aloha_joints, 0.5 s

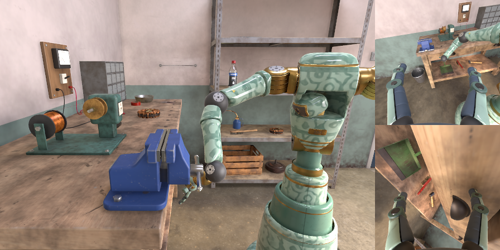R joints 76 51 -120 71 -139 79 -40, 389 -463 747, 1 -83 -55, 0 -55 83, 83, tips 0 -50 96, 0 50 97. L joints 47 33 11 125 -71 88 -111, 331 124 1152, 21 -96 -21, -97 -18 -17, 83, tips 0 50 96, 0 -49 97. Torso joints 338. Camera 992 -191 1162, -90 -33 -27, -34 94 0
[0.814, 0.580, 0.194, 2.188, -1.246, 1.541, -1.932, 1.00, 0.000, 0.050, 0.096, 0.000, -0.049, 0.097, 1.323, 0.886, -2.101, 1.246, -2.434, 1.385, -0.690, 1.00, 0.000, -0.050, 0.096, 0.000, 0.050, 0.097, 0.338]

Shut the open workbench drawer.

[0.816, 0.579, 0.191, 2.186, -1.248, 1.541, -1.933, 1.00, 0.000, 0.050, 0.096, 0.000, -0.049, 0.097, 1.305, 0.871, -2.092, 1.110, -2.416, 1.290, -0.766, 1.00, 0.000, -0.050, 0.096, 0.000, 0.049, 0.097, 0.338]
